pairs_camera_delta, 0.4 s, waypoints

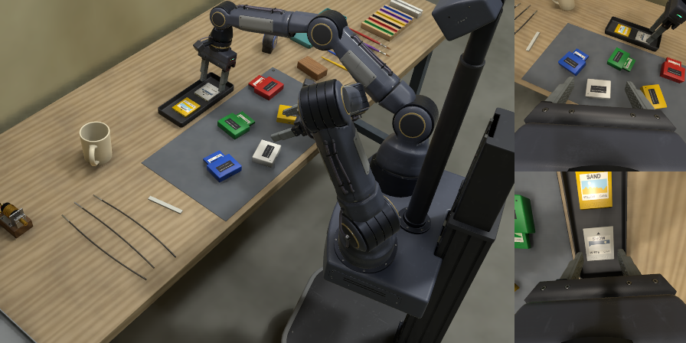R -137 -275 2046, -19 78 60, -78 -49 39, 64. L 68 -126 1782, -75 23 62, 34 -67 66, 97. Base. Camera 1340, 6 -69 -73

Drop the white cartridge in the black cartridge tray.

R: position x=+34 y=-46 z=-62 rotation rx=-0.1 ry=+0.0 rz=-0.1 grip=+40 | L: position x=+0 y=+0 z=+0 | base forward=+0 left=+0 turn_left=+0.0
